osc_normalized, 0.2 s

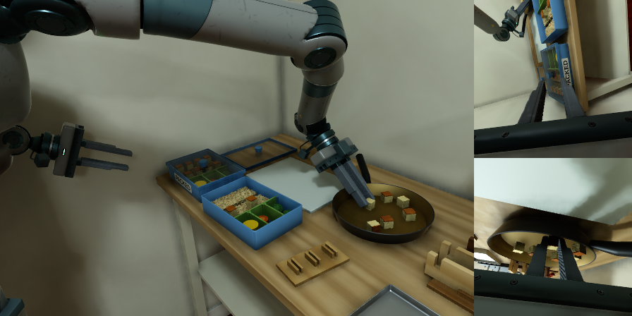R 335 -771 25, -51 -48 -71, 69 -73 0, 20. L 375 -139 157, 42 -79 -44, -25 37 -89, 30. Base. Camera -441 -532 512, 91 10 -41, 7 -99 -9

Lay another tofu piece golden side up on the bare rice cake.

[-0.001, 0.011, 0.140, -0.002, -0.011, 0.014, 0.69, 0.000, 0.000, 0.000, 0.000, 0.000, 0.000, 0.53, 0.000, 0.000, 0.000]
